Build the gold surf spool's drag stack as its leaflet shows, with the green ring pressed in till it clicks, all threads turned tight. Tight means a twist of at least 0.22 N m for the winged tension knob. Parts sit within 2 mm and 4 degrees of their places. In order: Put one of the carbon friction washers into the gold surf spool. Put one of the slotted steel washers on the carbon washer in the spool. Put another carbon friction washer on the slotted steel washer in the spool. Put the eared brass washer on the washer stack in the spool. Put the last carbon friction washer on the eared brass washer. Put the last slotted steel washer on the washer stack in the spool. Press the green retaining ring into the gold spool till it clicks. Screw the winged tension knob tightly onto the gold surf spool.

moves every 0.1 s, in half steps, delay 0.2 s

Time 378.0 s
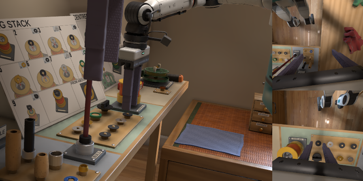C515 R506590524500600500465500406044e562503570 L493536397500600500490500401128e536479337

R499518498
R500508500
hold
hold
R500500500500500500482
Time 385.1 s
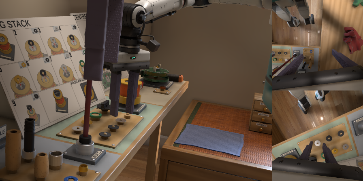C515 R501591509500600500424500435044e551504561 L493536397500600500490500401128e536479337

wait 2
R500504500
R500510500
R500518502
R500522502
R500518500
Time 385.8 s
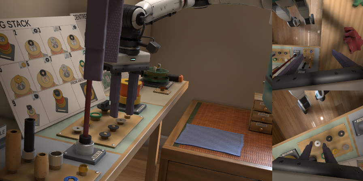C515 R501592509500600500424500435044e551504561 L493536397500600500490500401128e536479337

R500512500
hold
hold
R500500500500500500482
hold
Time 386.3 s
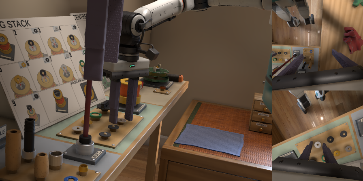C515 R501596509500600500424500434044e551506560 L493536397500600500490500401128e536479337

hold
hold
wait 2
R500496500
R500492500
R500476500
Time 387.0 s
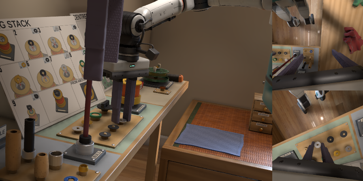C515 R501596509500600500424500434029e551506560 L493536397500600500490500401128e536479337

R500460502
R501442513
R503432530500498500500
R506432555500496500500
R507440574500496500500
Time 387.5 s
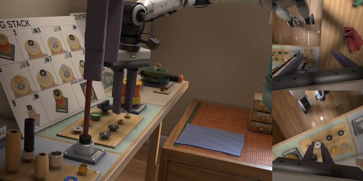C515 R501587510500600500424500434029e552502562 L492536397500600500490500401128e536479337

R509448586500496500500
R510452591500494498500
R511464593500494498500e552482531
R509478593500496500500
R509492584500496500500
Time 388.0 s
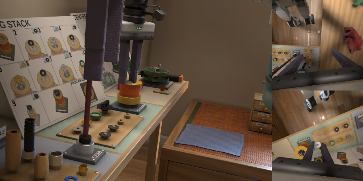C515 R503573527499600500427500432029e565497572 L493536397500600500490500401128e536479337

R506502571
R504514546502498499500
R502520525
R502518511
R500510502
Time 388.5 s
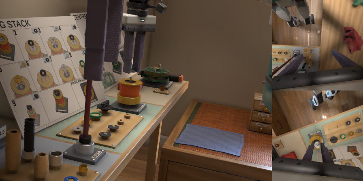C515 R505570550500600499430500429029e575496577 L493536397500600500490500401128e536479337

R500504500
hold
hold
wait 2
R499502498500498500500
R499504498
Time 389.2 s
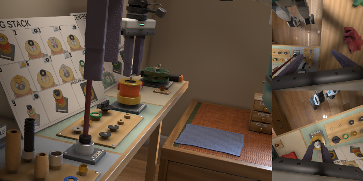C515 R505572551500600500430500429029e575497577 L493536397500600500490500401128e536479337

R500508498500498500500
R500514500
R500516500
R500516500
R502512500
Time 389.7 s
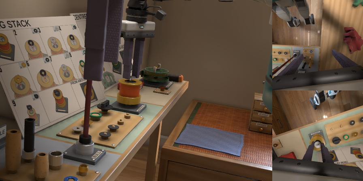C515 R505575551500600500431500428029e575497577 L493536397500600500490500401128e536479337

R500508500
hold
R500500500500500500507
hold
hold
hold
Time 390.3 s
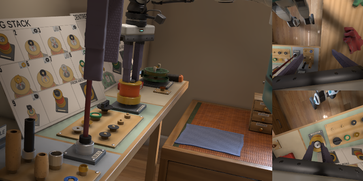C515 R505577551500600500431500428029e575498577 L493536397500600500490500401128e536479337

hold
hold
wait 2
R500498500500500500508
R500492500
R500476498
